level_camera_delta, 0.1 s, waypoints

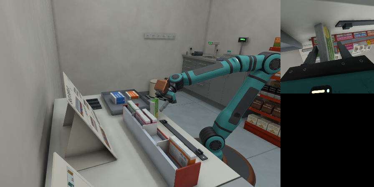R 103 387 885, -59 52 -62, 73 -1 -69, 64. Base. Camera 455, 1 33 94, 100 -3 0

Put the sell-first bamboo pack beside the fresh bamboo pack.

R499500501494488506498 B500501500
